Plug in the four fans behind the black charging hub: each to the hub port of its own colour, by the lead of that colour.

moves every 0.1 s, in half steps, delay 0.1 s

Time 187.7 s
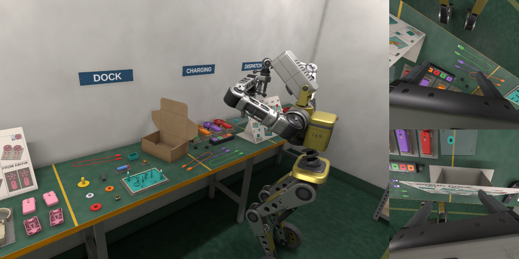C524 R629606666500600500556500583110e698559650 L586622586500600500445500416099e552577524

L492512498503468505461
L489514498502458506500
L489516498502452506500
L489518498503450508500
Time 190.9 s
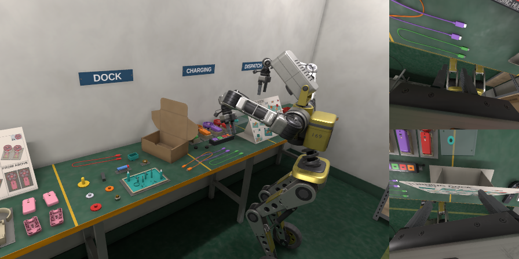C524 R629606666500600500556500583110e698559650 L568653582532589468571500570031e552583531

L491520497496450493500
L491520497496448493500
L490520499497448492500
L490520499498450494500
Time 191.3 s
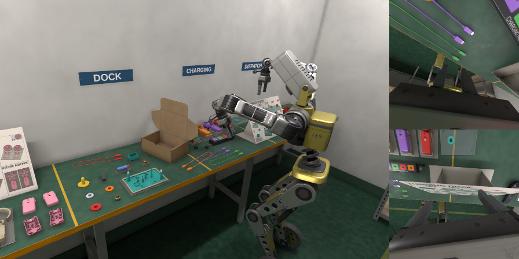C524 R629606666500600500556500583110e698559650 L566658582546586480539500592031e549587525

L492520498500450493500e489504462
L493520497499450491500e490506459
L492520498500450493500
L492522498502450492500
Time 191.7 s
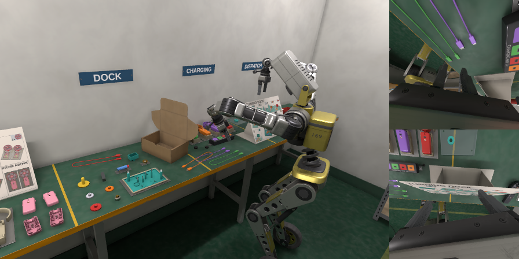C524 R629606666500600500556500583110e698559650 L564662581555583499502500600031e546589516

L493520497502448492500
L493520497502448492500
L496520501503450493500
L498522501504454495500e496524447
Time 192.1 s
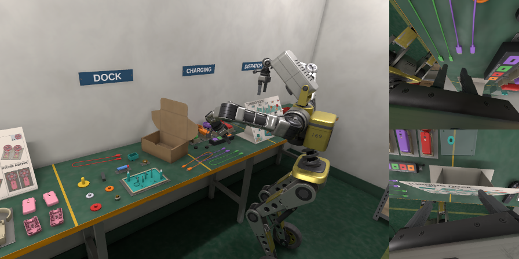C524 R629606666500600500556500583110e698559650 L562666581556580522464500593031e544592505

L501520504504460495500e497524456
L503518505504472495500e500508478
L506516508503482498500e500502493
L506510508500490500500e499504503
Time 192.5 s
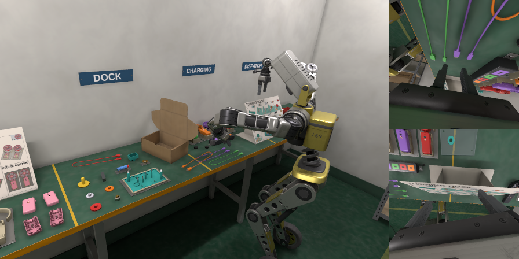C524 R629606666500600500556500583110e698559650 L562671582550577539438500579031e544595497

L506506506
L504504502
hold
hold
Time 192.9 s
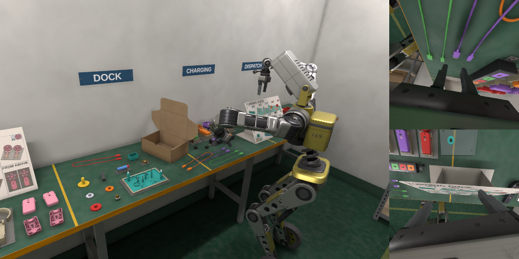C524 R629606666500600500556500583110e698559650 L564673583549577542435500576031e544595497

L500500500
hold
L501506502
L501516502
L501528502
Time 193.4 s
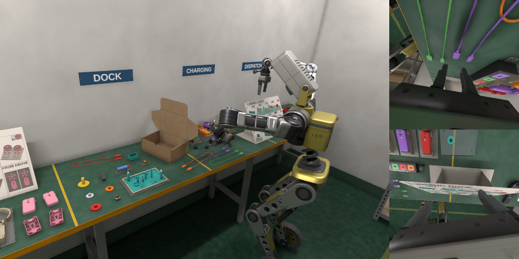C524 R629606666500600500556500583110e698559649 L564674583549577542435500576031e544596498

L503536501
L501538502
L501536502500502500500
L501526502
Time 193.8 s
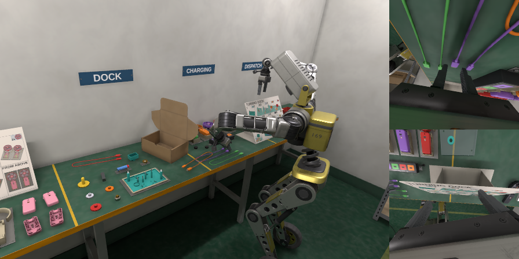C524 R629606666500600500556500583110e698559649 L564681583549577542435500576031e543600500

L500514500
L500506500
hold
hold
L500504500500500500469
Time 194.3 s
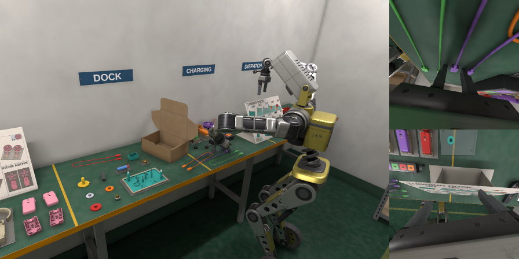C524 R629606666500600500556500583110e698559649 L564683584549577541436500577032e543602501

hold
hold
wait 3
L500498500
L500492500498502504500
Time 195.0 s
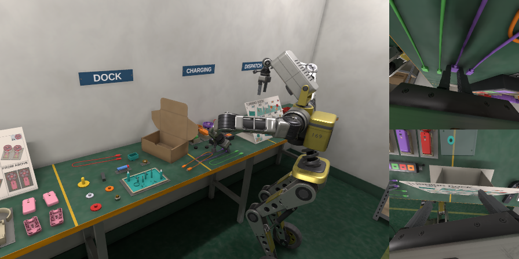C524 R629606666500600500556500583110e698559650 L564683584549576541436500577016e543602501

L498478501494510509500
L499466503489518512500
L498460504486524519500e506456534
L496456505483530525500e509454539
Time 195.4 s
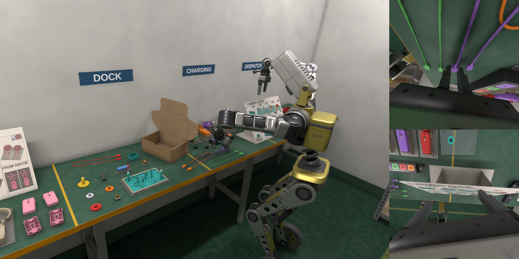C524 R629606666500600500556500583110e698559649 L564679584548581534441500581016e544597504

L496454508484534530500
L494454509485536532500
L492456510486538533500
L492458513489538534500
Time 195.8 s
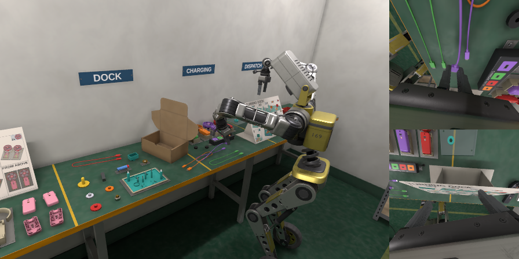C524 R629606666500600500556500583110e698559649 L563670585535593514463500593016e547586513

L488460515493536536500
L488460518495536537500
L487464520497536535500
L484466523499536534500
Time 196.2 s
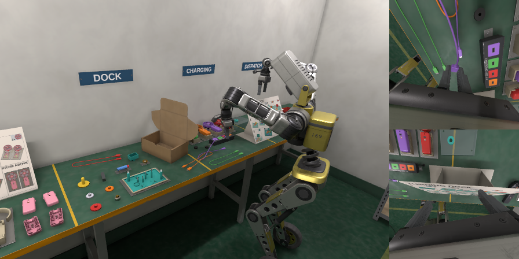C524 R629606666500600500556500583110e698559649 L560661588511599501490500599016e553575522

L480470525502536535500
L480472528504536536500
L478478532507536536500
L476484533509536535500
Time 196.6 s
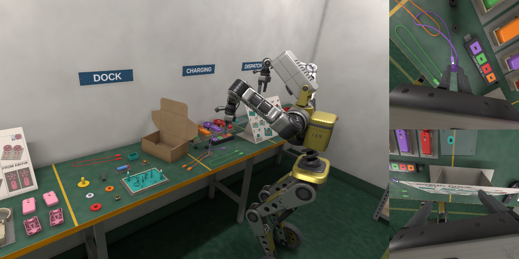C524 R629606666500600500556500583110e698559649 L557654594485599503517500599016e559568528

L474490534510536534500
L474496534515536533500e497502499
L473506532517536532500e477524491
L475514531518536531500e467540486
